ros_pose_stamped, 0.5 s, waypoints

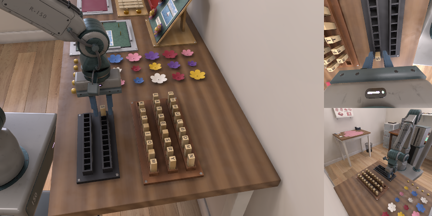R 343 113 39, 1 0 -100, -98 -19 -1, 28. Camera 495 -490 611, 1 73 -68, 100 1 3
pose: {position: {x: 0.3426, y: 0.1134, z: 0.0392}, orientation: {x: -0.770, y: 0.638, z: -0.003, w: 0.003}}
gripper: {position: 0.0279}

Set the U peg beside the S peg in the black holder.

pose: {position: {x: 0.3657, y: 0.1109, z: 0.0831}, orientation: {x: -0.770, y: 0.638, z: -0.003, w: 0.004}}
